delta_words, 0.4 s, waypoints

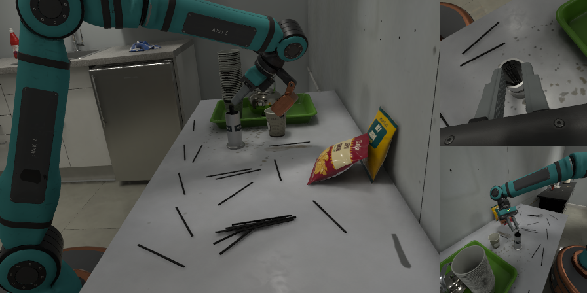R 20 281 1030, -64 71 31, 44 0 90, 20. Camera 431, -4 38 92, 99 11 0

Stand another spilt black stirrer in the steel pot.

R left 5 up 8 near 24 ccw 4 tipright 6 open 36
